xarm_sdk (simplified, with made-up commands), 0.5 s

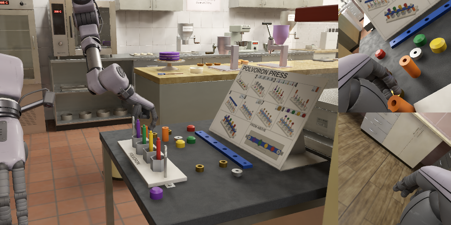R 620 59 124, 0 0 -100, 100 0 0, 96, tips 15 -12 123, 26 105 124, 5 106 125, -16 106 122, -40 102 103. L 61 445 44, 0 0 -100, 9 -100 0, 32, tips 15 -24 124, 23 -70 125, 5 -71 125, -11 -40 66, -27 -38 59. Base. Camera 1143 117 397, -90 35 -25, 37 93 0
right.set_servo_cartesian([619.9, 58.9, 123.7, 180.0, 0.0, 90.0])
right.set_gripper_position(850)
right.move_thumb(15.0, -12.0, 123.1)
right.move_index(25.9, 105.4, 124.4)
right.move_middle(5.0, 106.3, 125.3)
right.move_ring(-16.1, 106.2, 121.7)
right.move_little(-39.7, 102.0, 103.2)
left.set_servo_cartesian([61.2, 444.6, 43.6, -179.8, -0.1, 5.4])
left.set_gripper_position(286)
left.move_thumb(14.6, -23.5, 124.3)
left.move_index(22.6, -70.4, 125.4)
left.move_middle(5.0, -71.2, 125.0)
left.move_ring(-11.3, -40.0, 65.5)
left.move_little(-27.1, -37.7, 59.3)
base.move(0.0, 0.0, 0.0)

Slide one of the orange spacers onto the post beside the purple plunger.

right.set_servo_cartesian([619.9, 58.8, 123.6, 180.0, 0.0, 90.0])
left.set_servo_cartesian([61.8, 444.4, 38.3, -179.8, -0.2, 5.4])
left.set_gripper_position(141)
left.move_thumb(14.7, -30.8, 124.3)
left.move_index(21.1, -60.2, 125.5)
left.move_middle(5.0, -61.2, 125.1)
left.move_ring(-11.4, -40.0, 65.6)
left.move_little(-27.1, -37.7, 59.4)
